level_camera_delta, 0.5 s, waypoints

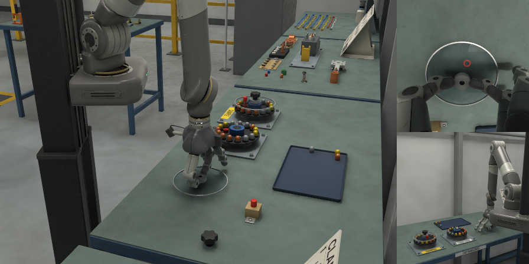R 5 644 1116, 1 100 3, 42 -4 91, 28, tips 0 -28 157, 30 112 167, 0 23 159, -30 112 167. Base. Camera 666, 0 41 91, 100 0 0

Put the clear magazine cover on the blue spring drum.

R536432569500493500486t500512495i500485509m500483492r500488507
